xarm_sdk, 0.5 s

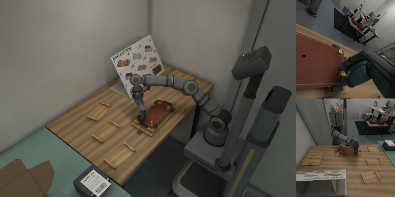R 426 273 58, 0 0 -100, -81 59 0, 13, tips 13 25 105, 20 50 106, 5 52 106. Base. Camera -179 1008 1006, 46 -60 -65, -79 -62 1
arm.set_servo_cartesian([425.7, 272.7, 58.1, -180.0, 0.1, -126.3])
arm.set_gripper_position(141)
arm.move_thumb(12.5, 25.1, 104.7)
arm.move_index(20.4, 50.5, 105.6)
arm.move_middle(5.0, 51.6, 105.6)
base.move(0.0, 0.0, 0.0)

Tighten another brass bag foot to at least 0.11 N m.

arm.set_servo_cartesian([425.7, 273.3, 58.8, -179.9, -0.1, -153.9])
arm.set_gripper_position(0)
arm.move_thumb(13.4, 33.8, 102.2)
arm.move_index(19.4, 43.0, 104.0)
arm.move_middle(5.1, 45.2, 103.7)
